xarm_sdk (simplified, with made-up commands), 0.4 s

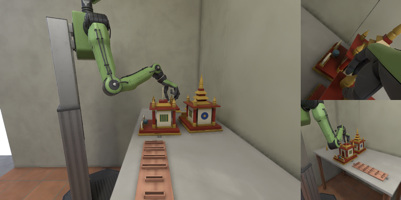R 484 -265 186, 4 -1 -100, 93 -36 4, 27, tips 14 26 124, 24 68 125, 6 67 124, -10 42 57. Base. Camera -62 -982 354, 46 86 -19, 88 -48 -3
arm.set_servo_cartesian([483.7, -265.1, 186.3, 177.7, -0.5, 68.7])
arm.set_gripper_position(241)
arm.move_thumb(14.3, 25.6, 123.9)
arm.move_index(24.2, 68.0, 125.0)
arm.move_middle(6.3, 67.4, 124.3)
arm.move_ring(-9.8, 42.2, 57.4)
base.move(0.0, 0.0, 0.0)

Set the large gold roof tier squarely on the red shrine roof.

arm.set_servo_cartesian([483.3, -278.4, 232.9, 177.7, 0.6, 64.9])
arm.set_gripper_position(299)
arm.move_thumb(14.9, 21.7, 124.2)
arm.move_index(24.2, 71.1, 124.9)
arm.move_middle(6.3, 70.3, 124.7)
arm.move_ring(-9.8, 40.6, 65.4)
base.move(0.1, 0.0, 0.0)
